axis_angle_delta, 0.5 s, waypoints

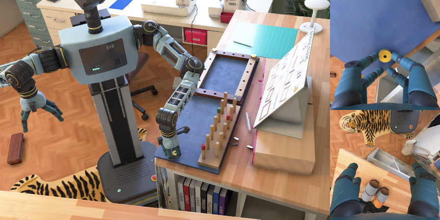R 401 -302 1217, 0 0 -100, 0 100 0, 112, tips 19 -66 131, 19 66 131, -19 66 131, -19 -66 131. L 536 141 949, 0 0 -100, 100 5 0, 22, tips 19 19 131, 19 -19 131, -19 -11 128, -19 12 129. Base. Camera 1396 -96 2049, -70 19 -69, 34 94 -9

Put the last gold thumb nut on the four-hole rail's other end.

right position: 0.0 0.0 0.0; rotation: -0.99 -0.12 0.06 0.1; thumb: 0.0 0.0 0.0; index: 0.0 0.0 0.0; middle: 0.0 0.0 0.0; ring: 0.0 0.0 0.0
left position: -0.7 1.8 7.7; rotation: -0.08 0.02 1.00 0.9; gripper: 0.7; thumb: 0.0 -1.2 -0.4; index: 0.0 1.7 -0.6; middle: 0.0 0.9 -0.3; ring: 0.0 -0.9 -0.4
base: 0.0 0.0 0.0
